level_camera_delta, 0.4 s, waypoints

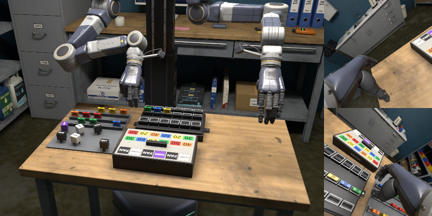R -101 574 1154, 0 100 -2, -17 -2 -98, 33, tips 15 22 125, 24 70 125, 7 71 125, -10 40 63, -22 40 57. L 318 495 935, -1 100 1, 17 0 98, 96, tips 15 12 123, 21 -106 124, 4 -106 125, -13 -107 122, -28 -104 102. Base. Camera 1566, 0 46 89, 100 0 0

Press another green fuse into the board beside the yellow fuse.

R347515485502499500499t500500500i500500500m500500500r500500503l500499502 L500500500 B500500500
